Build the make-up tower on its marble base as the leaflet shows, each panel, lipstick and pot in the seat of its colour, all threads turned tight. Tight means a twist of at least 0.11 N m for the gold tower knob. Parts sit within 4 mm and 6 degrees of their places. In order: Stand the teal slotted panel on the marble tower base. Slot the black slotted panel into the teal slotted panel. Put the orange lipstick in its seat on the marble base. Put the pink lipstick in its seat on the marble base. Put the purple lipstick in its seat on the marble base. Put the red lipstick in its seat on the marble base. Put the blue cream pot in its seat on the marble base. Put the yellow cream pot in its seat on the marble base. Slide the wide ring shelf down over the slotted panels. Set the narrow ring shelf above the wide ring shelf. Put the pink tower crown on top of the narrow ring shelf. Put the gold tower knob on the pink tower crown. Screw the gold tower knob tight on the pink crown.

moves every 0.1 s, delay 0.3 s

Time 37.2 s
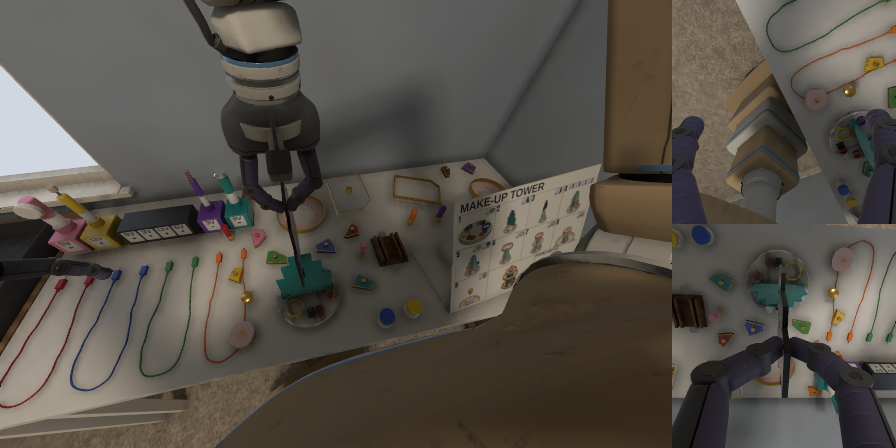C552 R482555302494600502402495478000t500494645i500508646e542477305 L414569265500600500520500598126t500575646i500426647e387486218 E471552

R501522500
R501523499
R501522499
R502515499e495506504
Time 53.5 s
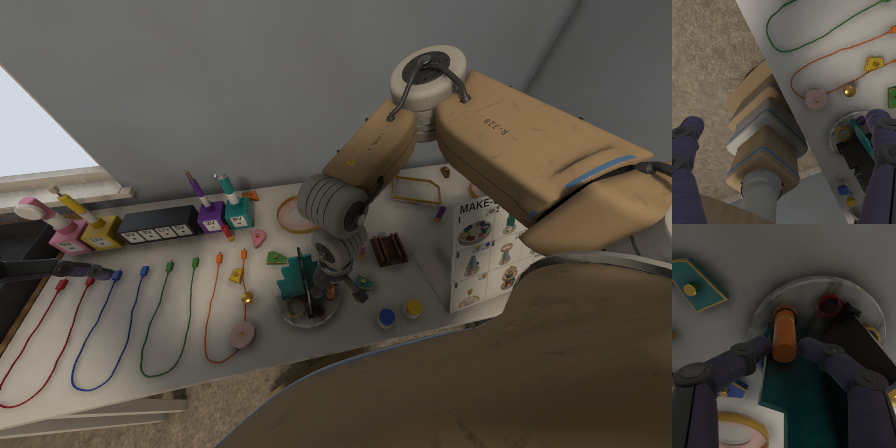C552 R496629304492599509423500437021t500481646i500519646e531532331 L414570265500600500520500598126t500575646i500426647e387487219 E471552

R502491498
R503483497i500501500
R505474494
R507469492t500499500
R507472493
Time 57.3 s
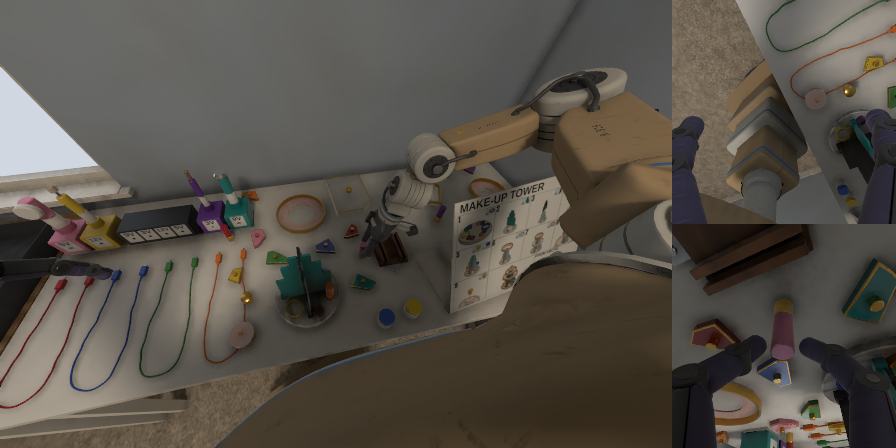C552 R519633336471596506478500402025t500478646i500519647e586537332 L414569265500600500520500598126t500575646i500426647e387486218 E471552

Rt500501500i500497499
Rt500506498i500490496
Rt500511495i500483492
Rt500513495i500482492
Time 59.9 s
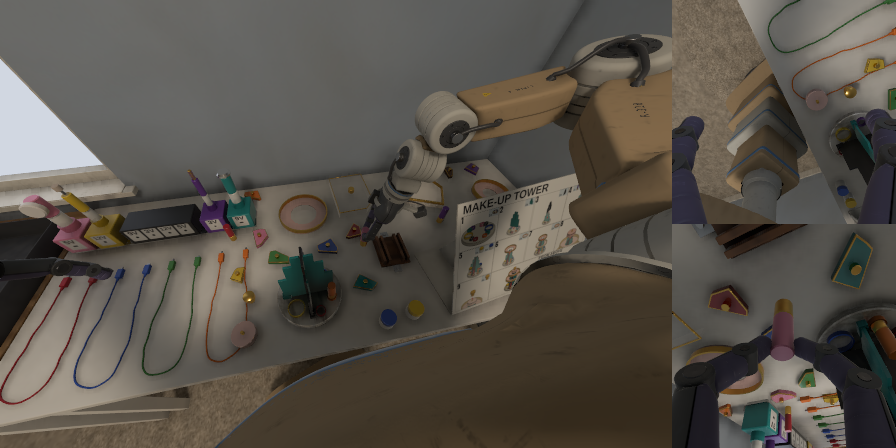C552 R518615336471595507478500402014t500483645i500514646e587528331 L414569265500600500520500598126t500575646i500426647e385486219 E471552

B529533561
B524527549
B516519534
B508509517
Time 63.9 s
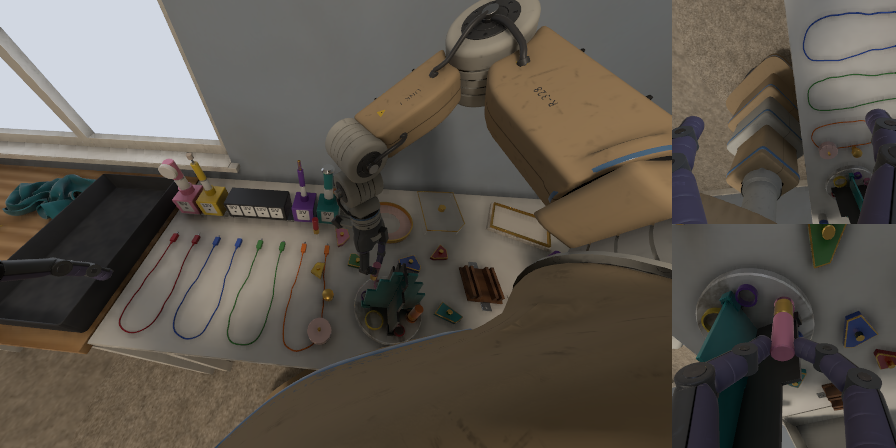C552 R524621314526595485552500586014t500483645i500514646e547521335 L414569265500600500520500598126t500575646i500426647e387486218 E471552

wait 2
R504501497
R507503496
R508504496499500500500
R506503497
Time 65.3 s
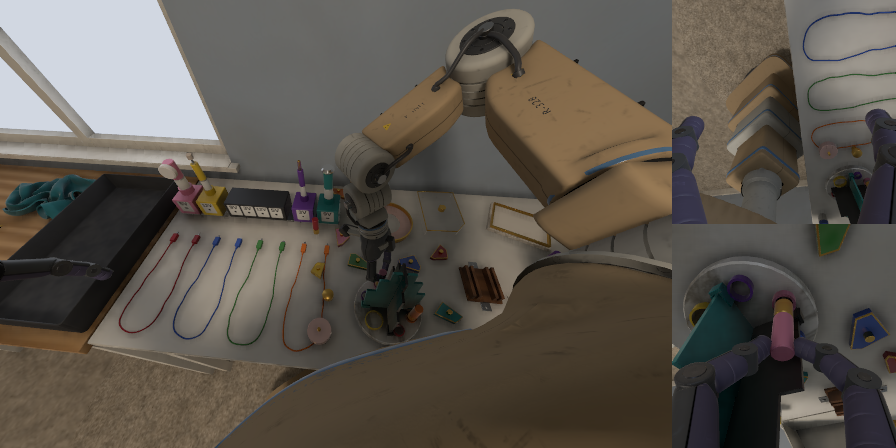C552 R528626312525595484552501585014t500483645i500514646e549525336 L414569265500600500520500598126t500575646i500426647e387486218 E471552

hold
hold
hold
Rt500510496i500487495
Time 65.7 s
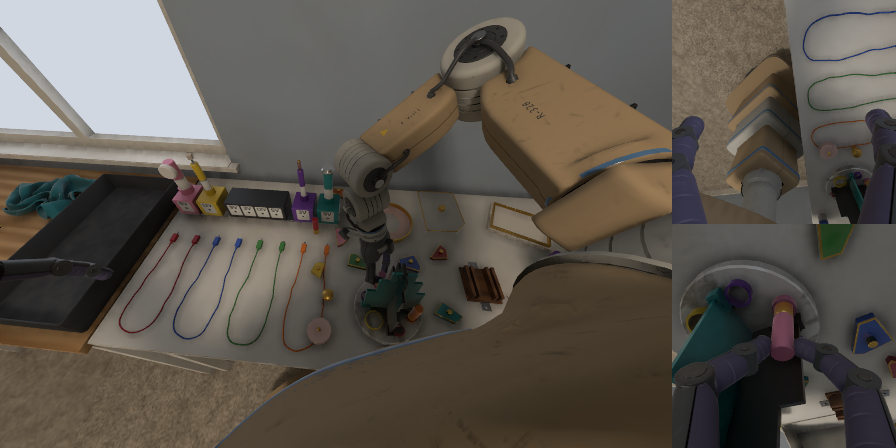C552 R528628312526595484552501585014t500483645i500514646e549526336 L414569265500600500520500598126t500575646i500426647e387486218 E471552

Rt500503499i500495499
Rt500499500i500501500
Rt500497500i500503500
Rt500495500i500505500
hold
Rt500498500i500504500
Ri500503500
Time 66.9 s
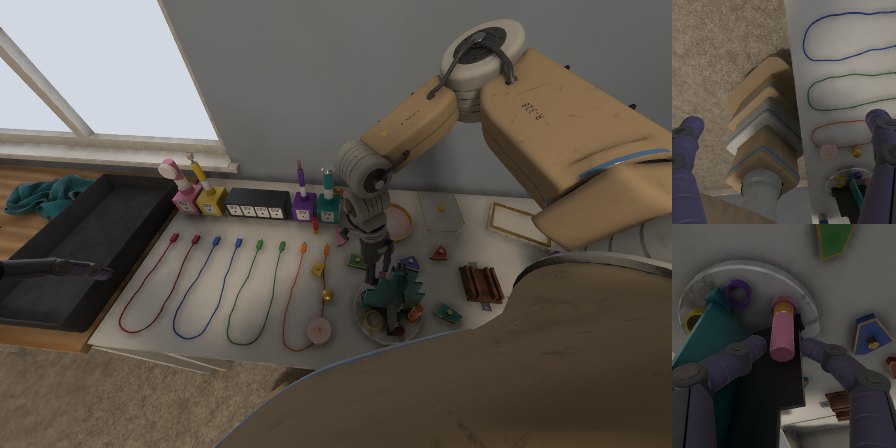C552 R528628312525595484552501585027t500478646i500521647e549527336 L414569265500600500520500598126t500575646i500426647e387486218 E471552

R493472503e498478495
R494479502
R497488501
hold
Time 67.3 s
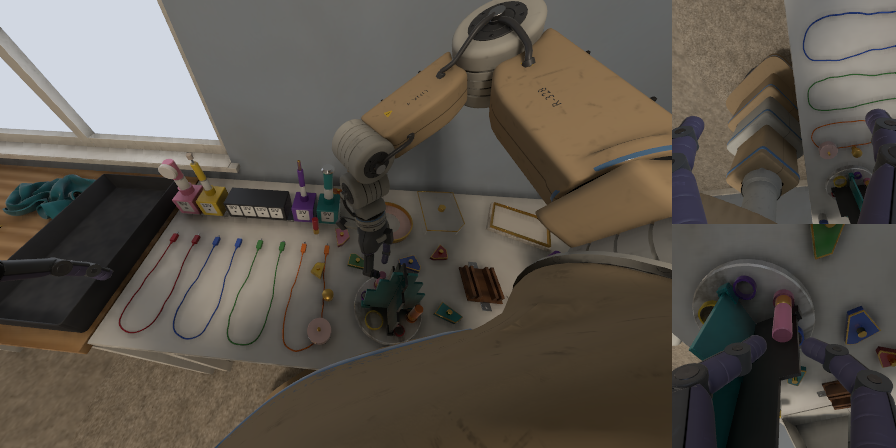C552 R525619313525595484552501585028t500478646i500522647e550520335 L414569265500600500520500598126t500575646i500426647e387486218 E471552

hold
R501499499
hold
hold
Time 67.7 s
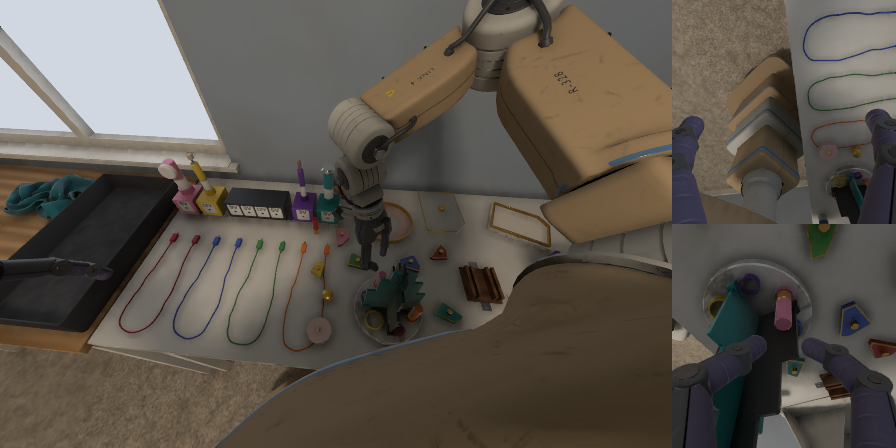C552 R524614314525595484552501585028t500478646i500522647e549515334 L414569265500600500520500598126t500575646i500426647e387486218 E471552

R506500503503509500500t500491500i500509500
R512502507506519500500
R520504512509531500500
R525506514511539500500
R528507515511544500500
R530507515510546499500
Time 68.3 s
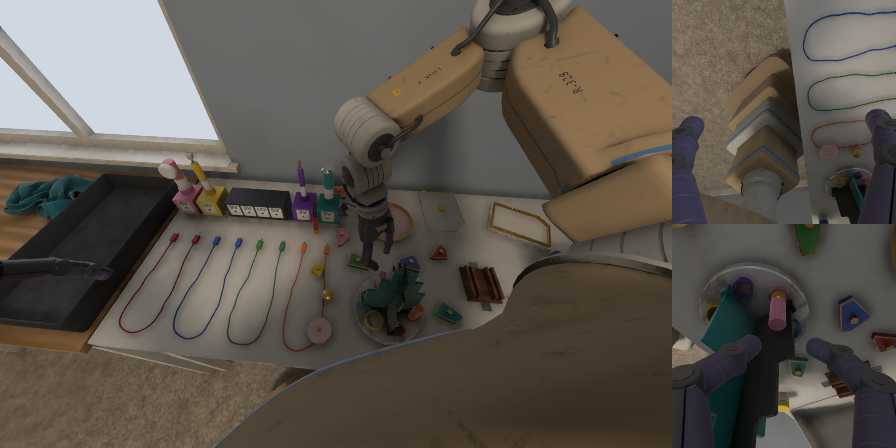C552 R526614316523596485563497578040t500471646i500528647e553516334 L414569265500600500520500598126t500575646i500426647e387486218 E471552

R533507514509546500500e543507493
R535507512509545500500
R539507510508546500500
R541507508506546500500
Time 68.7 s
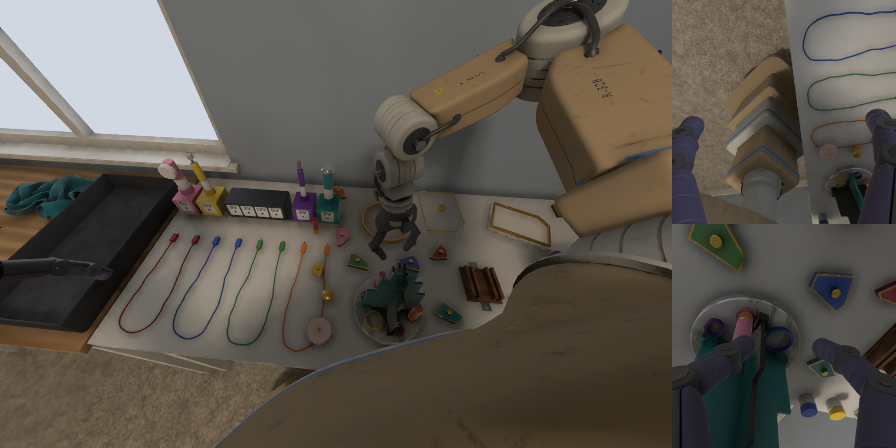C552 R537617323515598487596489526046t500469646i500531647e571519335 L414569265500600500520500598126t500575646i500426647e387486218 E471552

R543508508505547501500
R542508508505546501500
R543508508504547501500
R543508507503546502500
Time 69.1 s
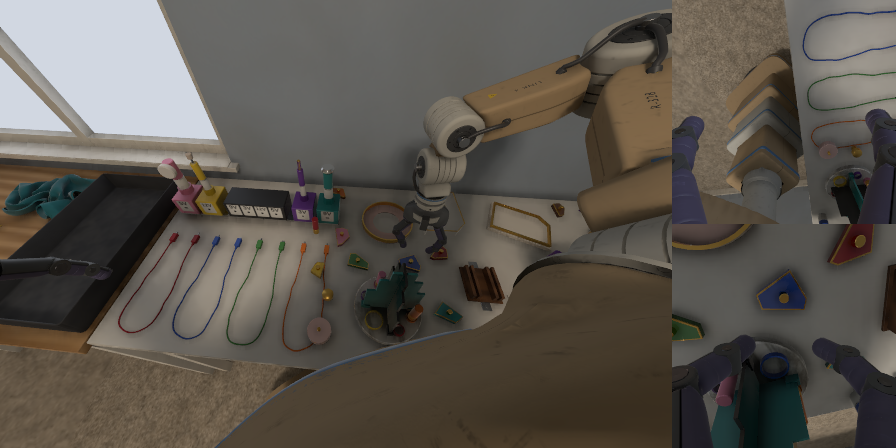C552 R552621328507599490591490459046t500469646i500531647e593523328 L414569265500600500520500598126t500575646i500426647e387486218 E471552

R544508507502547502500
R543508508501547502500
R542508508499546503500e522513468
R544507507499546503500e519509470
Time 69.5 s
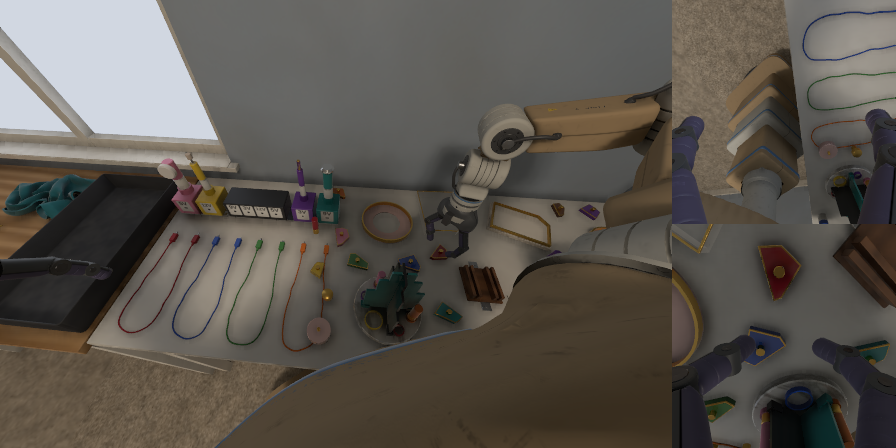C552 R570625332498600494545495411046t500469646i500531647e613532314 L414569265500600500520500598126t500575646i500426647e386486218 E471552

R548503505499540502500e515505471
R553500501499532502500e514500471
R554494496501518501500e512495474
R556488492502507499500e510490475
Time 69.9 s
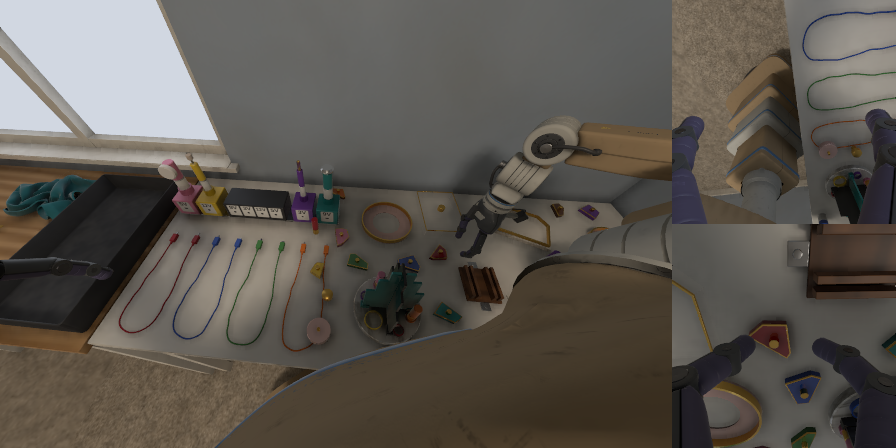C552 R588629336490599496479494402046t500469646i500531647e624539299 L414569265500600500520500598126t500575646i500426647e386487218 E471552

R555485491503501499500e508486478
R555486491503500498500e506484483
R554486491e502485491
R554485491502499499500
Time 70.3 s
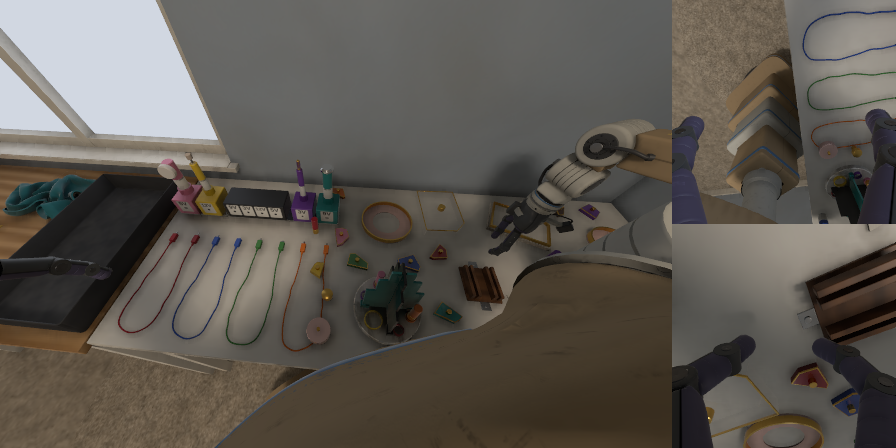C552 R610627335487599500450493414046t500469646i500531647e629537287 L414569265500600500520500598126t500575646i500426647e386487218 E471552

R553486491503499499500
R550488491503500498500
R539496492
R524505495501500499500
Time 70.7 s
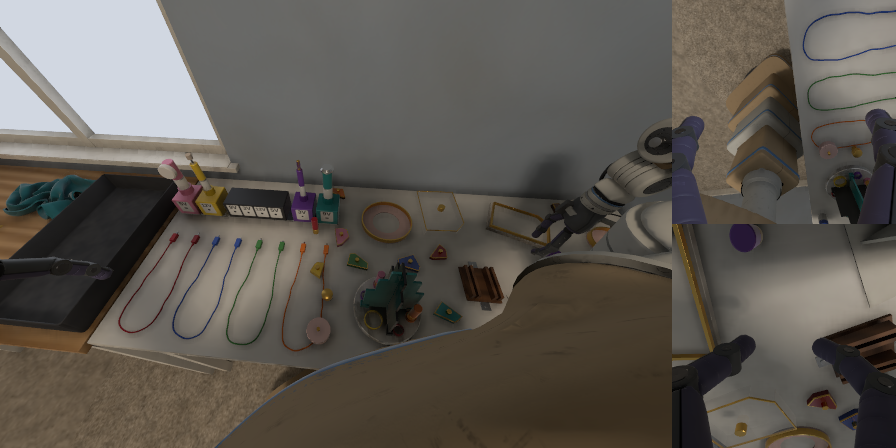C552 R634622332488599503450497413046t500469646i500531647e630531282 L414569265500600500520500598126t500575646i500426647e386487219 E471552

R511506498
R503502498
hold
hold
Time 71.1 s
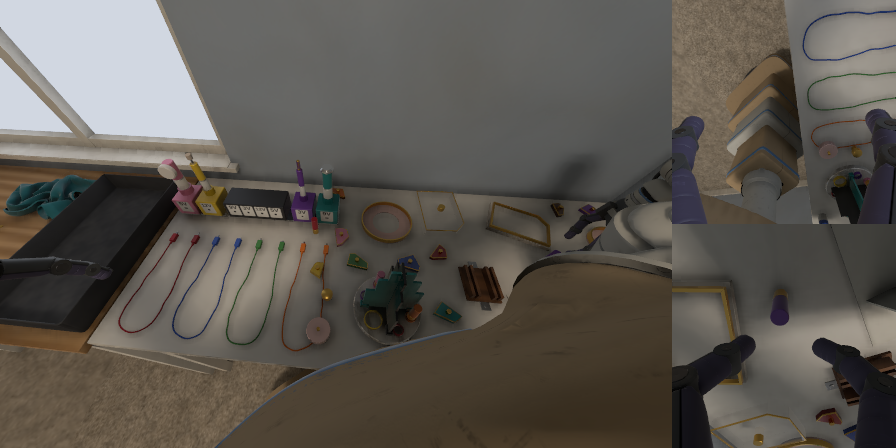C552 R650620330489599506450500413046t500469646i500531647e629530284 L413569265500600500520500598126t500575646i500426647e386487219 E471552

R499498499
hold
R499502499t500504500i500495500
R499508499
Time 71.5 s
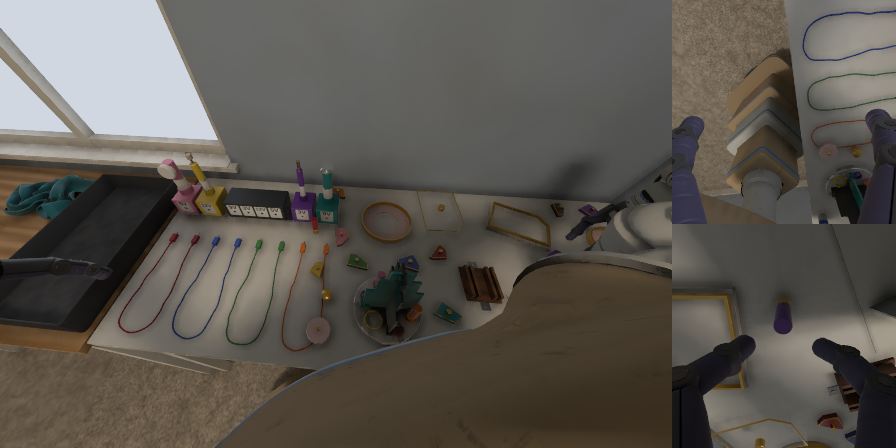C552 R651621330490599506450500413046t500469646i500531647e629530284 L413569265500600500520500598126t500575646i500426647e386487219 E471552

R499514499t500504500i500495500
R499517500t500504500i500495500
R499518500t500504500i500495500
R499516500t500504500i500495500
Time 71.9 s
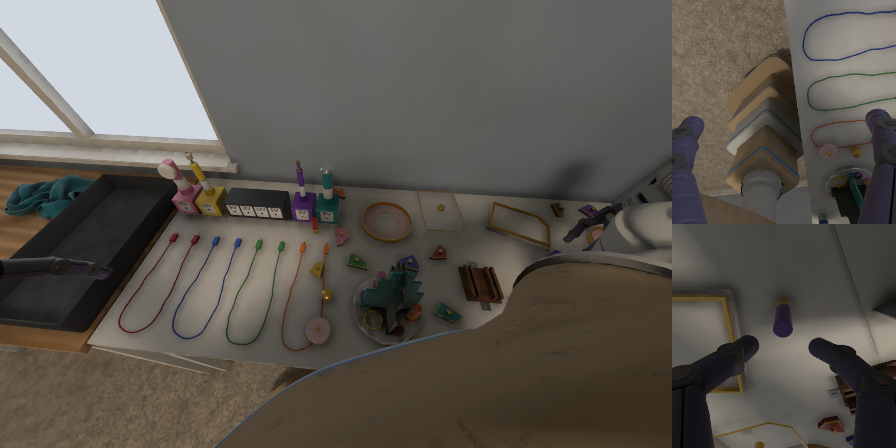C552 R651624330490599506450500413038t500472646i500527647e629531285 L413569265500600500520500598126t500575646i500426647e386487219 E471552

R499511499t500504500i500495500
Rt500504500i500495500
Rt500504500i500495500
Rt500504500i500495500
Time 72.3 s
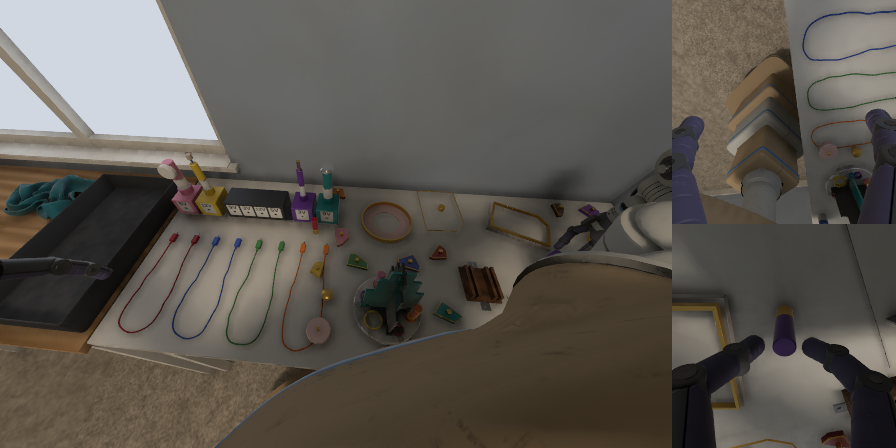C552 R651632330489599506450500413028t500477646i500522647e629534287 L413569265500600500520500598126t500575646i500426647e386487218 E471552

Rt500504500i500495500
Rt500504500i500495500
Rt500501500i500496499
R499493499t500506497i500489495
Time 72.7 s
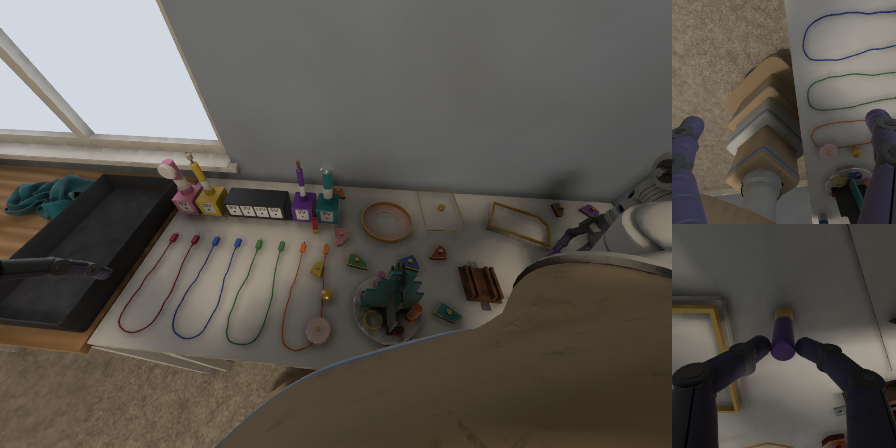C552 R651632330490599506450500413018t500482646i500516647e629534288 L413569265500600500520500598126t500575646i500426647e386487218 E471552

R497482500t500511496i500482492
R486478503500498499500t500513495i500481492
R468481510500495498500t500513495i500482492e502497492
R454489516500493498500
R447494520500492497500
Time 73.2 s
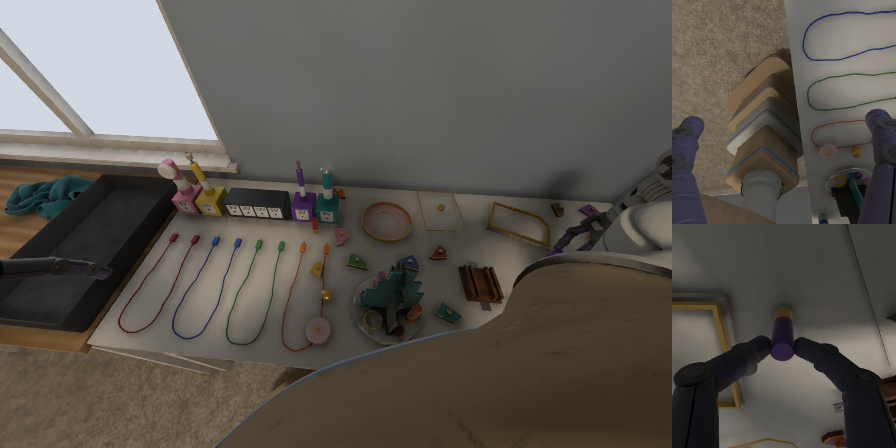C552 R651630330490599506450500413015t500483646i500514646e629533286 L413569265500600500520500598126t500575646i500426647e386487218 E471552

R446497519500491497500
R446498519500491498500
R447498519500492498500
R446497519500492498500
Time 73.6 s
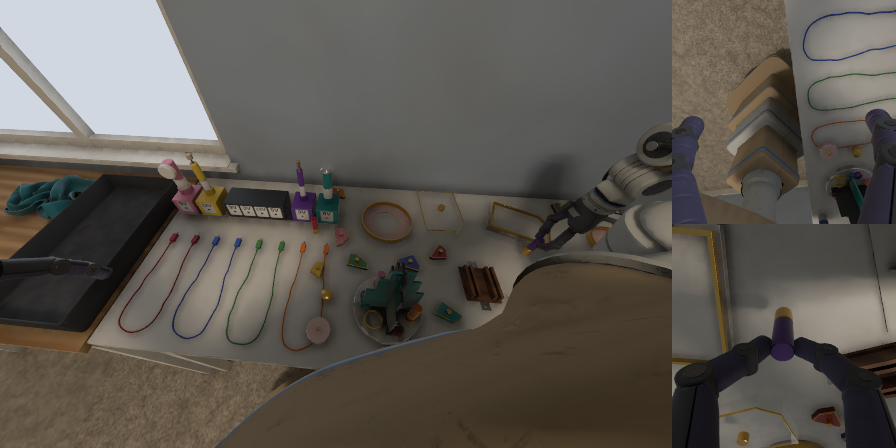C552 R634625337493600505458502409014t500483646i500514646e629532285 L413569265500600500520500598126t500575646i500426647e386487219 E471552

R447497518500492498500
R445498519500491498500
R446498518500490498500
R446497515500488498500
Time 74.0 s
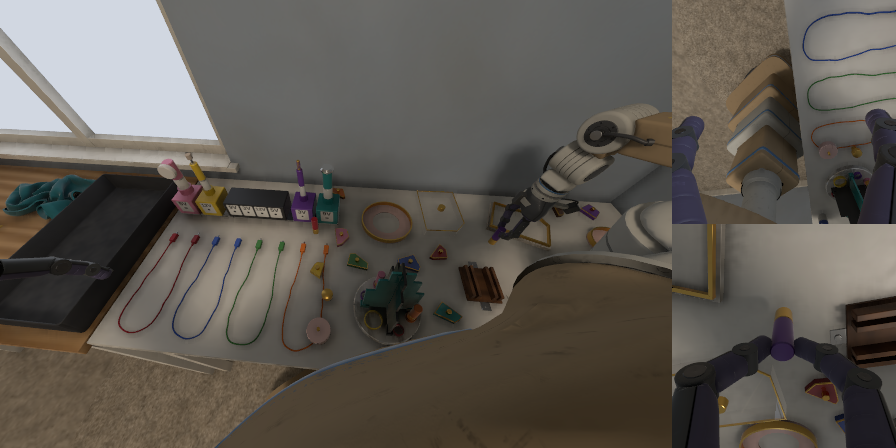C552 R612624345496600505470503405014t500483646i500514646e626533294 L414569265500600500520500598126t500575646i500426647e386487218 E471552

R444496506500482498500
R445495492499472498500e477502528
R448494481498464498500e477499525
R450493475497460499500e477496523
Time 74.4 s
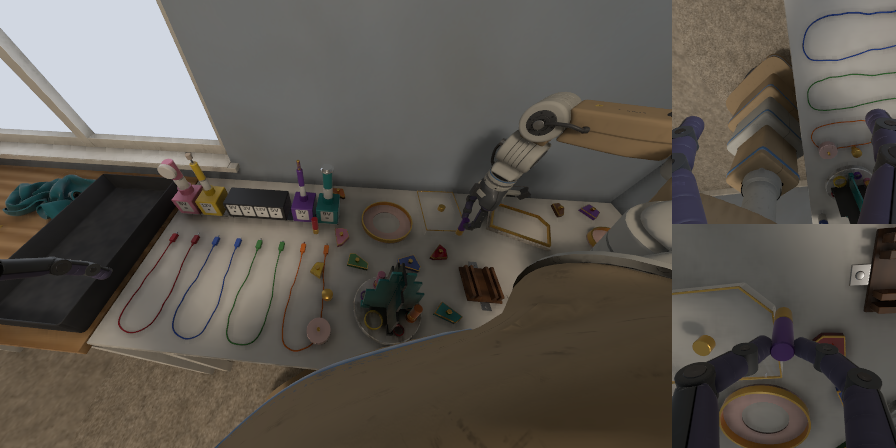C552 R589624353499600504484504401014t500483646i500514646e618537308 L414569265500600500520500598126t500575646i500426647e386486218 E471552

R450494472496459500500e473492524 Le500501502
R449494471496458500500e467486526 Le500501502
R451494472497459500500e461481526 Le500501502
R451493472497458501500e458482524
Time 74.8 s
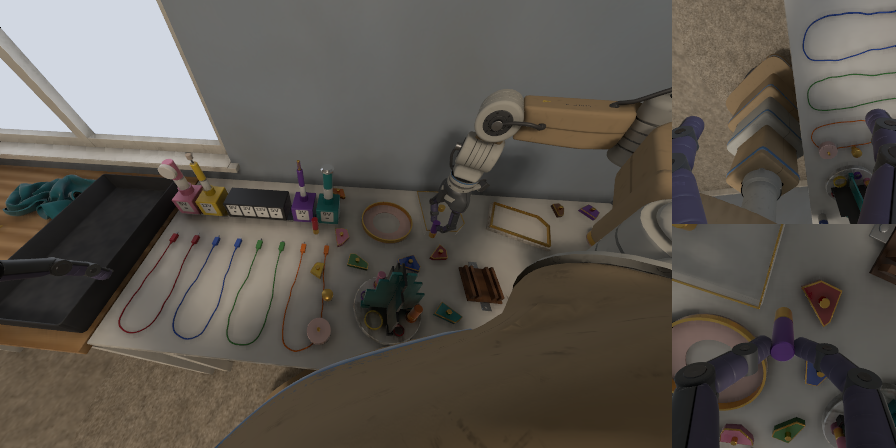C552 R567623347501600502531502405014t500483646i500514646e608537318 L414569265500600500520500598126t500575646i500426647e386486218 E471552

R451493471496459501500e454487522
R449494471496458502500e446486519
R450494471496458502500e446487516
R450493472496458503500e445489511
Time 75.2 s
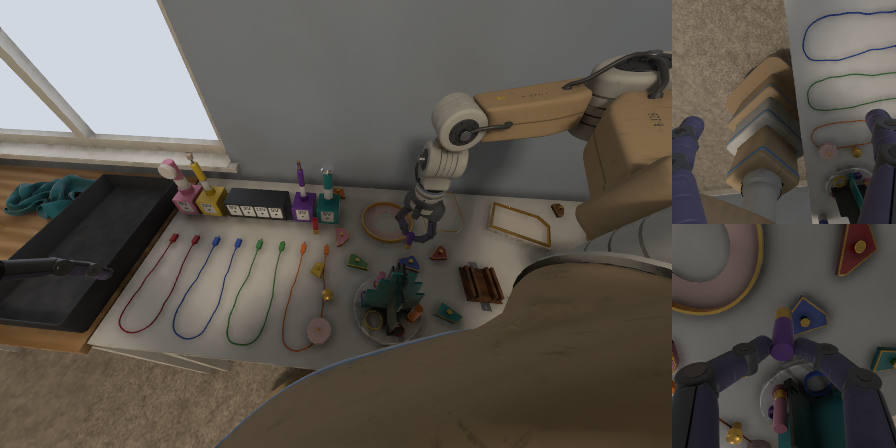C552 R547621335502600498580498440014t500483646i500514646e593530329 L414569265500600500520500598126t500575646i500426647e386487219 E471552

R454495468496459503500e447496507
R464499462495463502500e452501503
R479503462496472501500
R494508468497485501500
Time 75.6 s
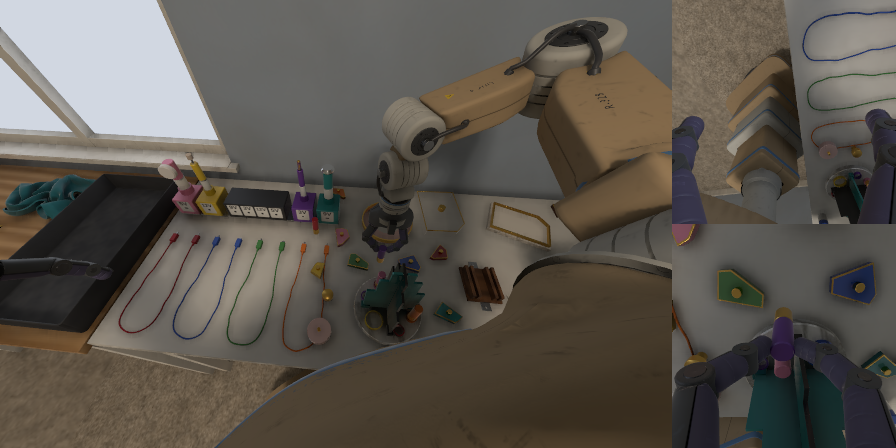C552 R526619323502600494600498498014t500483646i500514646e571525336 L414569265500600500520500598126t500575646i500426647e386487218 E471552

R503509479498494501500
R504505490
hold
hold
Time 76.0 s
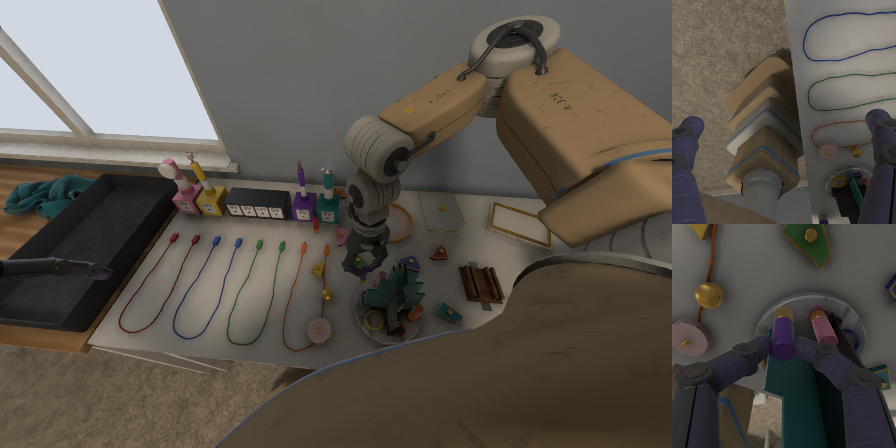C552 R516620309504599490593500538014t500483646i500514646e556526337 L414569265500600500520500598126t500575646i500426647e387487218 E471552

hold
hold
hold
R501499499
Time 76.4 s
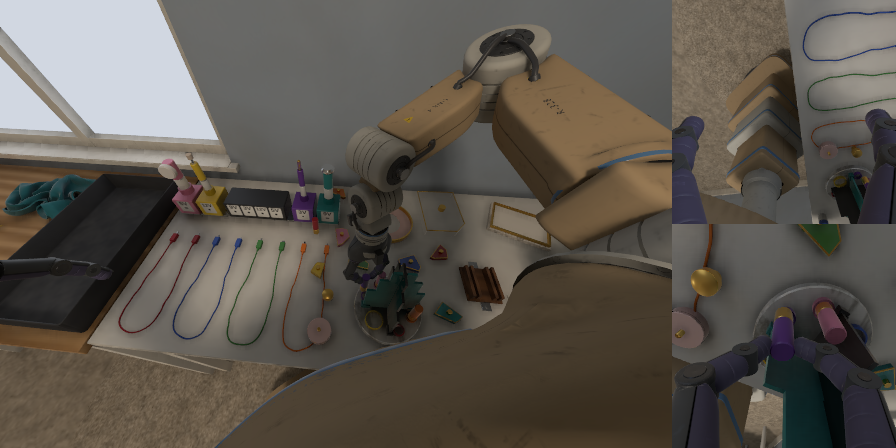C552 R517622307504599489592501539014t500483646i500514646e556527337 L414569265500600500520500598126t500575646i500426647e387487218 E471552

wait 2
R503501496500500499500
R506503492
R506503492
R504503494
R502503496
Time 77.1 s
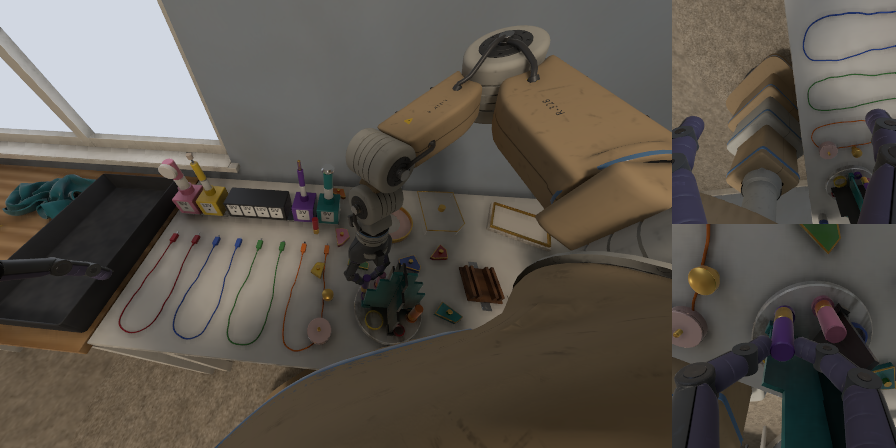C552 R518622306505599489592500539014t500483646i500514646e555528337 L414569265500600500520500598126t500575646i500426647e387487218 E471552

R501504498
R501504499
R501504499
R501504499
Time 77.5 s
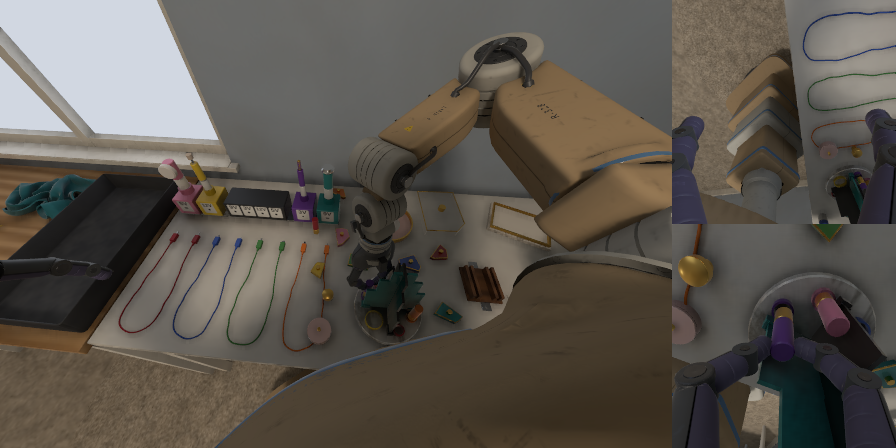C552 R519624304505599489592500539014t500483646i500514646e555529337 L414569265500600500520500598126t500575646i500426647e387487218 E471552

R501505499
R500505499
R500504499
hold
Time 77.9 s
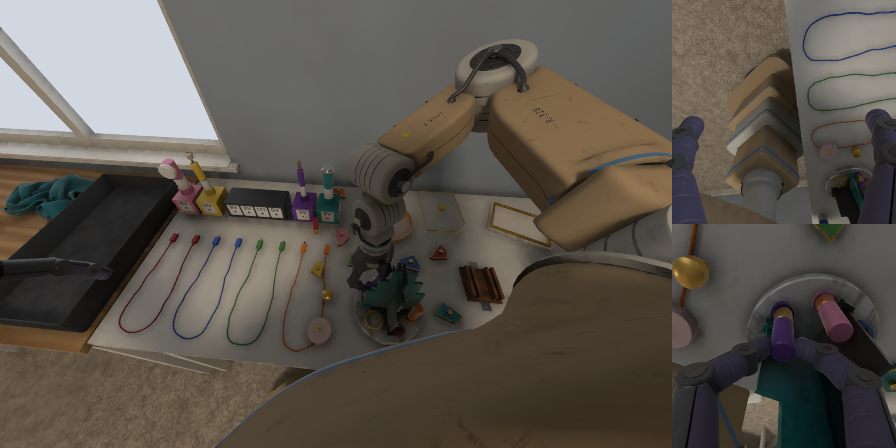C552 R519626304505599489592500539014t500483645i500514646e555531337 L414569265500600500520500598126t500575646i500426647e387487218 E471552

hold
hold
Rt500507498i500491497
Rt500501500i500499500
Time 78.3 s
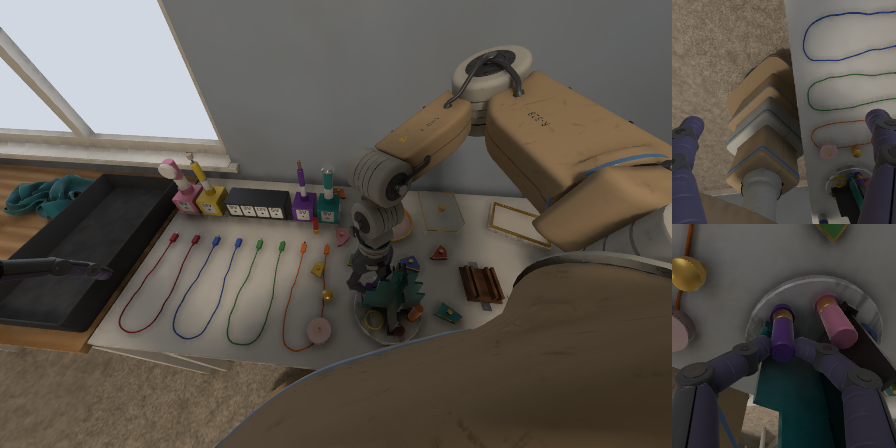C552 R519628304505599489592500539015t500483646i500514646e555533337 L414569265500600500520500598126t500575646i500426647e387487218 E471552

Rt500498500i500502500
Rt500496500i500504500
Rt500495500i500504500
Ri500503500
Rt500499500i500504500
hold
R500495500
R500488502
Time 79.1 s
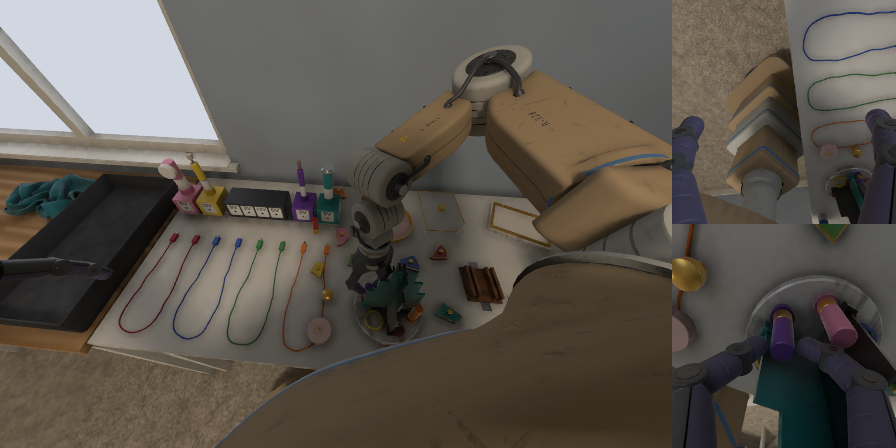C552 R519628304505599489592500539025t500478646i500519647e555533337 L414569265500600500520500598126t500575646i500426647e387487218 E471552

R499479504
R498471507t500499500
R497470507
R497475506
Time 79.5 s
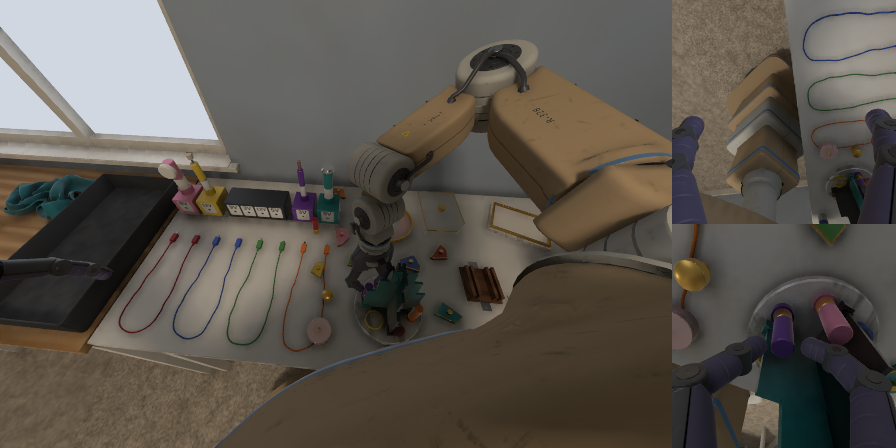C552 R519625305505599489592500539027t500478646i500522647e555531337 L414569265500600500520500598126t500575646i500426647e387487218 E471552

R498483504
hold
hold
hold
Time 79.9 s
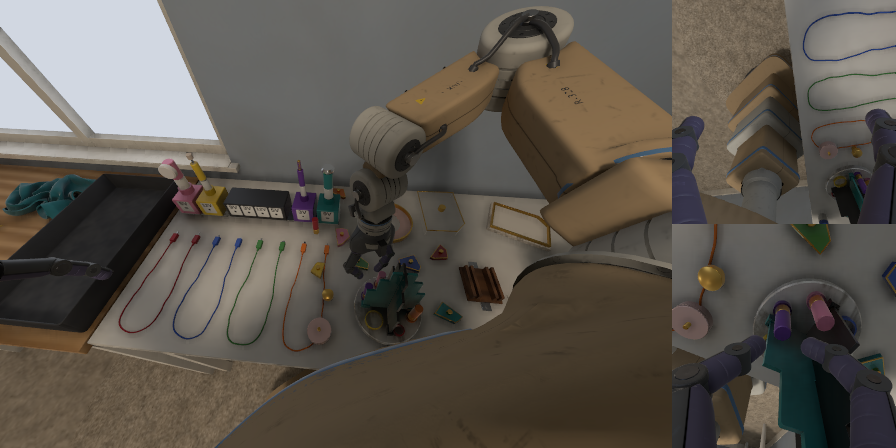C552 R517614308505599489592500539028t500477646i500522647e558523336 L414569265500600500520500598126t500575646i500426647e387487218 E471552

hold
R497499504502509500500t500494500i500506500
R493499510503520499500t500491500i500509500e496497499
R489500516505531499500
R486500520506540499500i500505500
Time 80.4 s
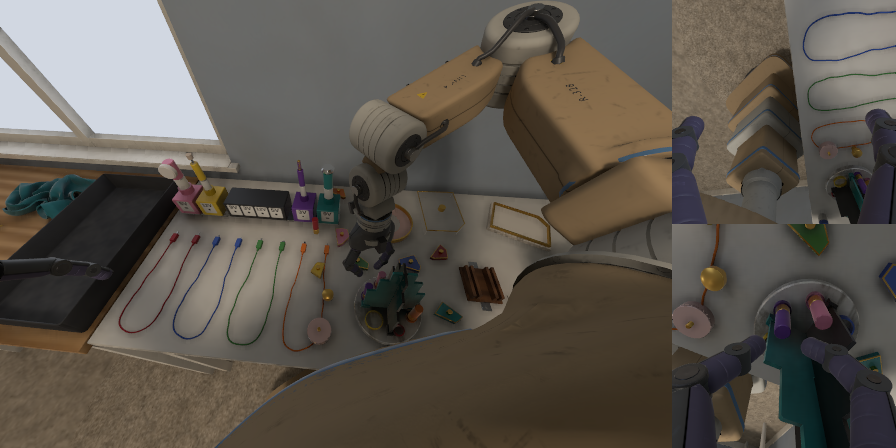C552 R517613308505599489592500539028t500477646i500522647e558522336 L414569265500600500520500598126t500575646i500426647e387487218 E471552

R485500522507544499500t500499500e489500499
R484500523507547499500e486493498
R484500523507546501500e488495498
R484500524507547502500e490500499
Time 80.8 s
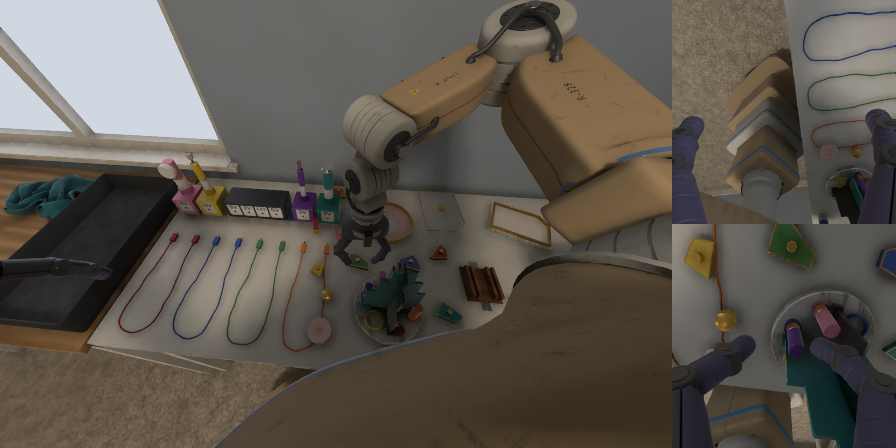C552 R513613315503600493600497499045t500469646i500530647e556521336 L414569265500600500520500598126t500575646i500426647e387487218 E471552

R485500524506546503500
R484500523506545504500
R484501523506547505500
R484501522505546506500
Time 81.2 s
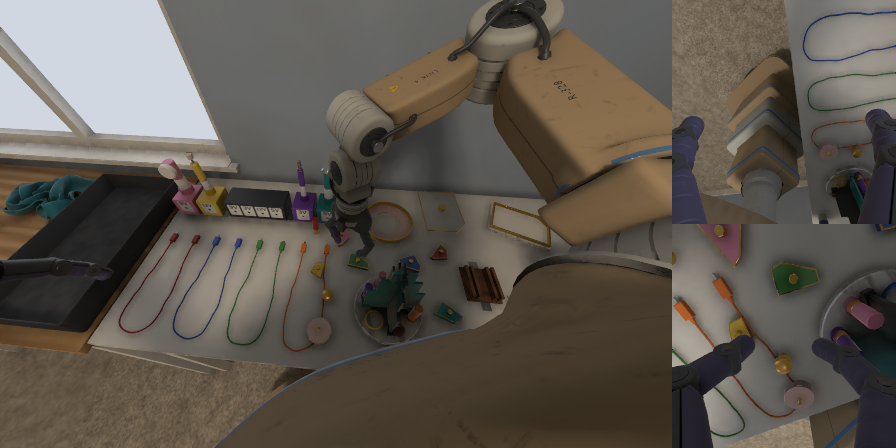C552 R507614324501600501582500443046t500468646i500531647e551520335 L414569265500600500520500598126t500575646i500426647e387487218 E471552

R484500523505545507500
R484500524505546508500
R485500523505545509500e488503498
R485500523504546509500e487498497
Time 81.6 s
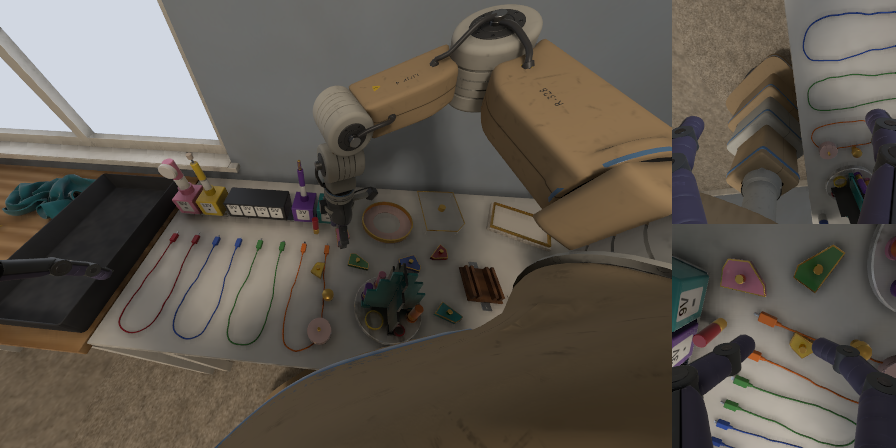C552 R499615335498600510521510403046t500468646i500531647e548523335 L414569265500600500520500598126t500575646i500426647e387487218 E471552

R484499524504546511500e486503497
R484501524504545512500e488509498
R484502523504545513500
R486504521503541512500
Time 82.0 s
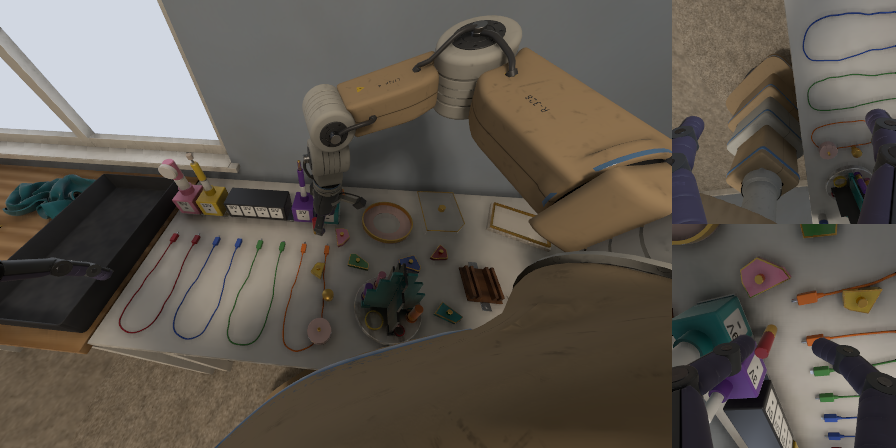C552 R492616346496598518455514412046t500468646i500531647e543525334 L414569265500600500520500598126t500575646i500426647e387487218 E471552

R490510516502531510500
R494514509502519507500
R498510503501509503500
R500503500
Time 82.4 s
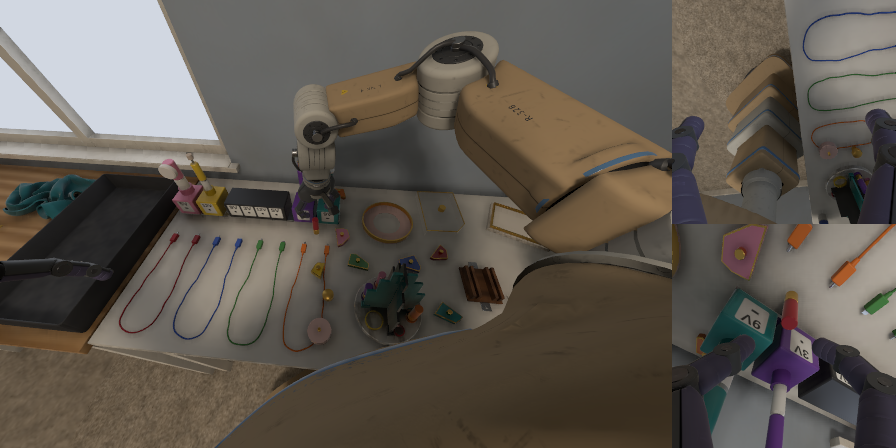C552 R485617356493596526410505457046t500468646i500531647e538529333 L414569265500600500520500598126t500575646i500426647e387487218 E471552

hold
hold
R501505499t500505500i500495500
R501512499501500501500
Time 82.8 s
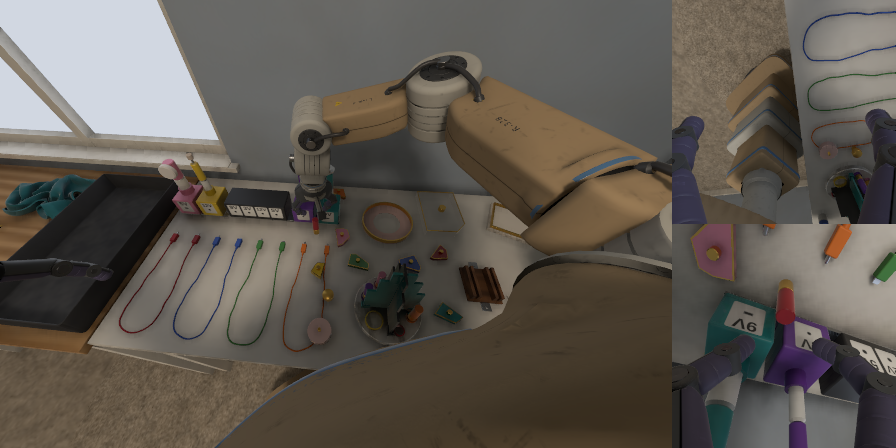C552 R483622359493596528403500474046t500468646i500531647e537533333 L414569265500600500520500598126t500575646i500426647e387487218 E471552

R501517498t500505500i500495500
R501518498t500505500i500495500
R501517498t500505500i500495500
R501515498t500505500i500495500
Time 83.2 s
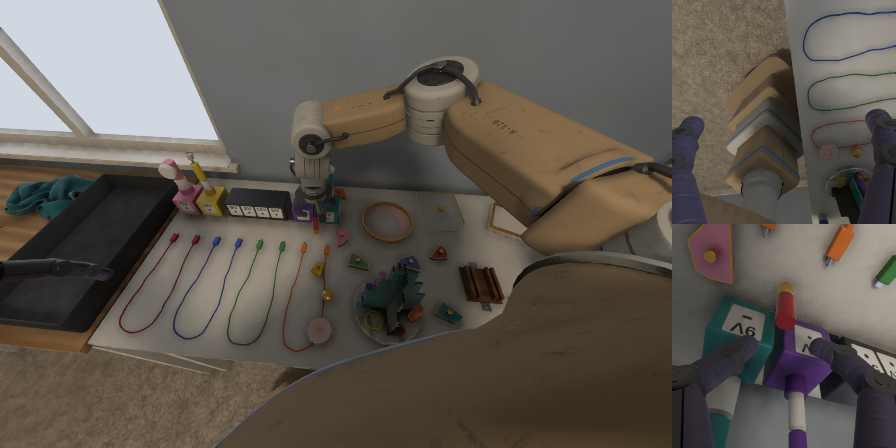C552 R483624359493596529403500474039t500472646i500528647e536535333 L414569265500600500520500598126t500575646i500426647e387487218 E471552

R501508499t500505500i500495500
R501502499t500505500i500495500
Rt500505500i500495500
Rt500505500i500495500
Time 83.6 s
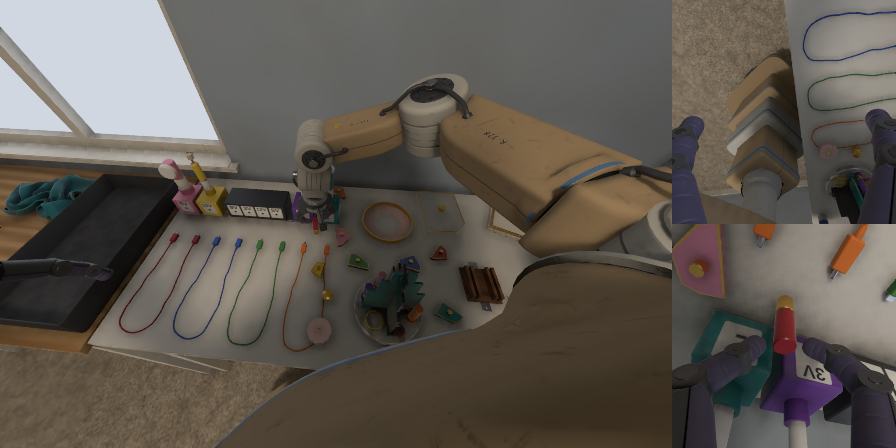C552 R483632358492595529403500474028t500478646i500522647e536540333 L414569265500600500520500598126t500575646i500426647e387487218 E471552

Rt500505500i500495500
Rt500502499i500495498
R501497499t500506497i500488495
R501490499t500511495i500481492
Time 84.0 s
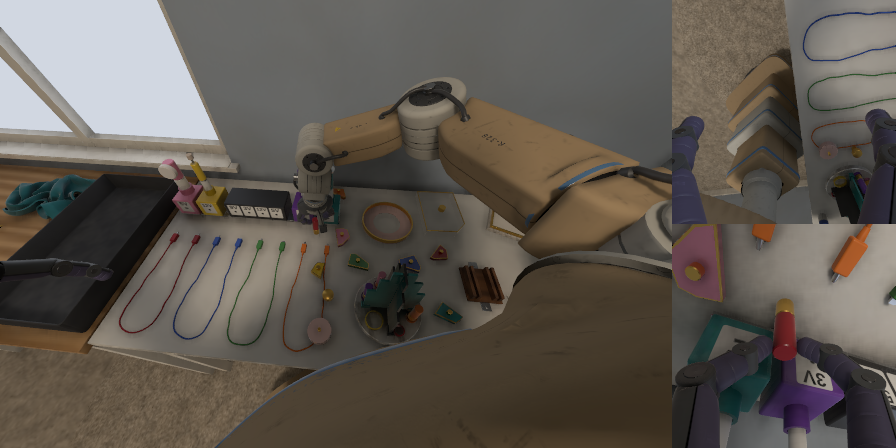C552 R483633358492595529403500474017t500484646i500517647e536541332 L414569265500600500520500598126t500575646i500426647e387487218 E471552

R501480499t500513495i500481492
R501469499t500513495
R501461499e502474502
R501455499
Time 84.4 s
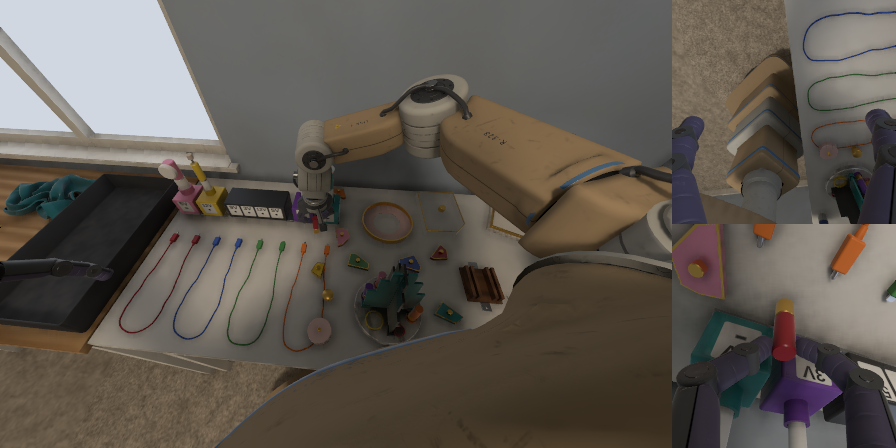C552 R483630358492595529403500474014t500484646i500515646e536540333 L414569265500600500520500598126t500575646i500426647e387487218 E471552

R501455499e501469498
R500462499e501472497
R501473499e500480497
R501486499e499491498
